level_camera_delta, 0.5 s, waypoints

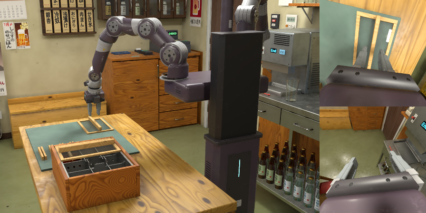R 513 285 2164, -15 50 85, 92 -24 30, 94. L -347 559 1834, -11 97 21, 90 0 44, 34. Base. Camera 1464, 0 28 96, 100 0 0

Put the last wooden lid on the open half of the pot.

R500500500500500500500 L495549512500501500500 B500500500
